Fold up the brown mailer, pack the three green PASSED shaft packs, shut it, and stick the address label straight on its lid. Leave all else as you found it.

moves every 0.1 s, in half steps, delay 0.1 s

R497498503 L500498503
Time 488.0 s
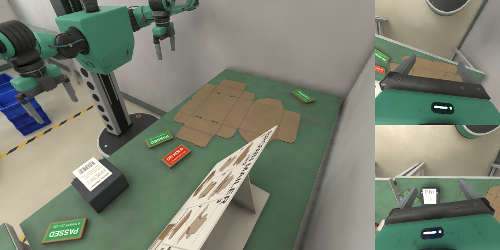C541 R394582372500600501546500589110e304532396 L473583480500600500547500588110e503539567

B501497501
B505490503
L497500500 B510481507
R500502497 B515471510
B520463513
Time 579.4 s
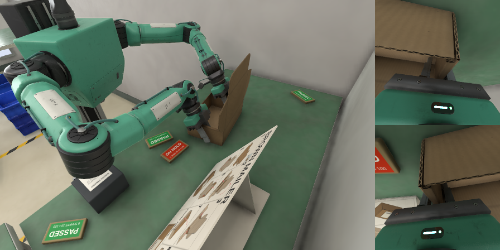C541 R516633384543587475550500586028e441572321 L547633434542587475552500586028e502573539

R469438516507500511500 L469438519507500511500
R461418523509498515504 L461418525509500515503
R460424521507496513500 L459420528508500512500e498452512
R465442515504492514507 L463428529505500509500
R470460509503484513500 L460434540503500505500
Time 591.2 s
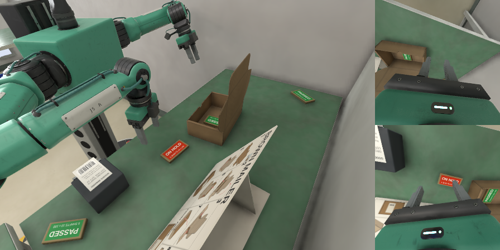C541 R462605363501600500530499595077e398559295 L507592476532593481552500586035e481554578

R419492429500492503500
R419494429500490503500
R419494429500490500500
R420498427500488500500
R421500426499488502500
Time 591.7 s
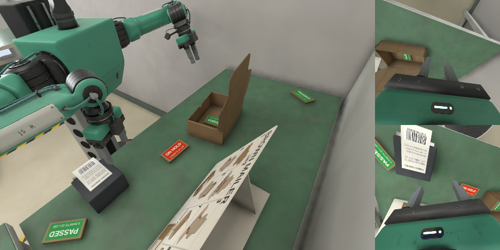C541 R440603344500600501522499598077e364561291 L507592476532593481552500586035e481554578

R422504424499488502500
R422510424499488502500
R425516424497486500500
R430524425498484499505e401508543 Le501498498
R437540428500484500500e418508544
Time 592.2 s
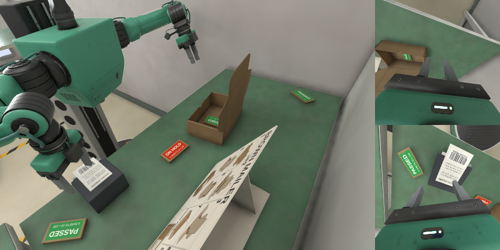C541 R420606323500600500510500600077e330563299 L507592476532593481552500586035e481554578

R445556432499482502500e433504538
R458572440499480502500e455498530
R469578452500480500500e471494517
R482566468498486499500e488494506
R490548481497490500500e494496501
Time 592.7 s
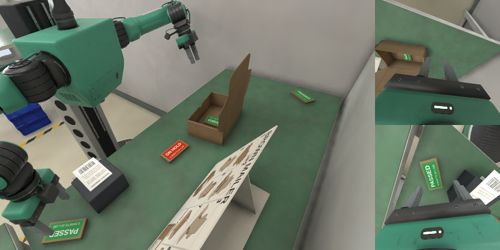C541 R407622306500600501493499600082e314564308 L507592476532593481552500586035e481554578

R493524492
hold
hold
hold
hold
hold
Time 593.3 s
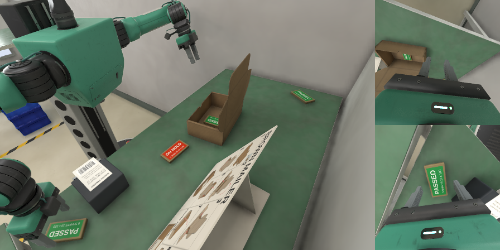C541 R406629303500600500488500599082e313563309 L507592476532593481552500586035e481554577

R500496503
hold
R500498503
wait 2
R499508502
R500520500
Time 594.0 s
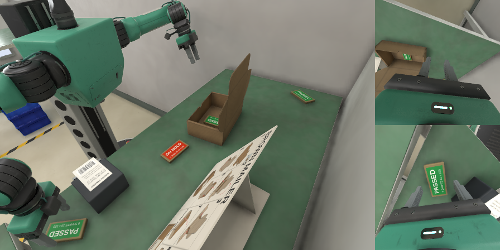C541 R406629303500600500488500599082e313563308 L507592476532593481552500586035e481554578

R500528500
R500532500
R500530500
R500524500500502500500
R499512502
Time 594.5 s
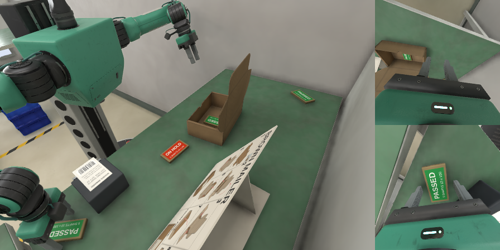C541 R406637303500600500488500599082e315562307 L507592476532593481552500586035e481554578

hold
hold
R500498500498500499495
R500498500
hold
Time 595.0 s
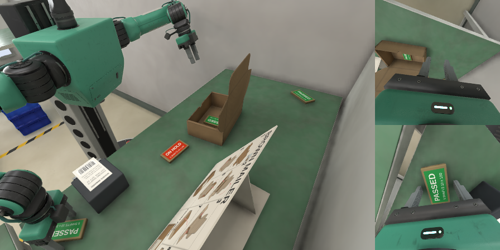C541 R406638303500600500489500599077e315562307 L507592476532593481552500586035e481554578

R499498502500500500495
hold
R499498502500500500495
hold
R499498502500500500495
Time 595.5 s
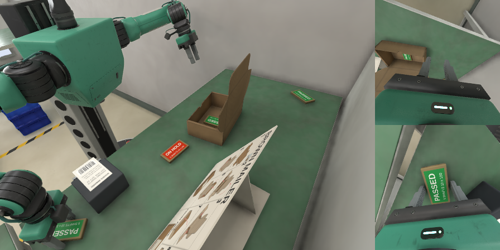C541 R406638303500600500489500599067e315562307 L507592476532593481552500586035e481554578

hold
R499498502500500500495
hold
R499498502500500500495
hold
